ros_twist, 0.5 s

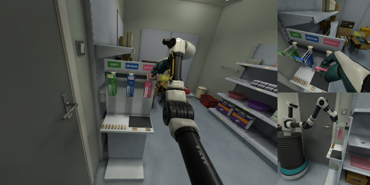R 617 -495 452, 27 46 -85, 86 -52 0, 4, tips 15 37 124, 24 56 125, 6 57 125, -10 42 56, -22 42 51. Base. Head -35 16. Camera 159 -58 602, 73 -54 -41, -56 -82 10

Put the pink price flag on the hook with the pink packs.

twist: {linear: {x: 0.023, y: -0.016, z: 0.012}, angular: {x: -0.01, y: 0.01, z: -0.01}}
gripper: {position: 0.000}
thumb: {thumb_x: 0.000, thumb_y: 0.000, thumb_z: 0.000}
index: {index_x: 0.000, index_y: 0.000, index_z: 0.000}
middle: {middle_x: 0.000, middle_y: 0.000, middle_z: 0.000}
ring: {ring_x: 0.000, ring_y: 0.000, ring_z: 0.000}
little: {little_x: 0.000, little_y: 0.000, little_z: 0.000}
cmd_vel: {linear: {x: 0.000, y: 0.000}, angular: {z: 0.000}}
head: {pan: 0.00, tilt: 0.00}
